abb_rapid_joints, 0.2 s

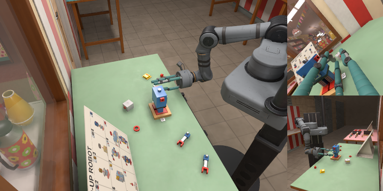R joints 76 -97 100 92 97 124 -52, 489 200 99, 50 87 0, 87 -50 2, 44. Torso joints 839. Base. Camera -81 849 881, 51 -49 -71, -72 -70 -3
MoveAbsJ [76.0,-97.4,99.8,92.5,97.3,123.9,-52.1], vmax, fine, tool0;
g_MoveTo 43.7;
Set_torso [839.1];
Set_base [0.0,0.0,0.0];

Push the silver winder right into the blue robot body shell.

MoveAbsJ [76.4,-98.7,99.9,93.0,97.5,124.9,-52.9], vmax, fine, tool0;
g_MoveTo 4.4;
Set_base [0.1,-0.1,0.0];
